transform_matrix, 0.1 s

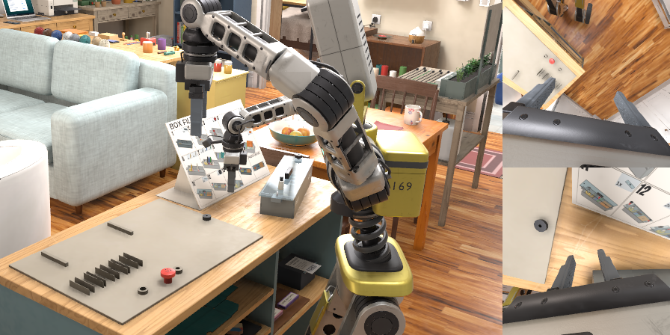R 334 -445 93, 0 -1 -100, -4 -100 1, 42. L 392 242 511, 0 0 -100, 0 100 0, 110. Base. Camera 303 1457 878, -1 -94 -35, -100 0 5
right matrix: 0.999 -0.037 -0.002 0.334 -0.037 -0.999 -0.005 -0.445 -0.002 0.005 -1.000 0.093; gripper: 0.042
left matrix: -1.000 0.005 0.001 0.392 0.005 1.000 0.003 0.242 -0.001 0.003 -1.000 0.511; gripper: 0.110
base: 0.000 0.000 0.000

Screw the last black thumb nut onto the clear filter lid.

right matrix: 0.957 0.290 0.000 0.357 0.290 -0.957 -0.006 -0.413 -0.002 0.005 -1.000 0.088
left matrix: -1.000 0.005 0.001 0.392 0.005 1.000 0.002 0.242 -0.001 0.002 -1.000 0.511
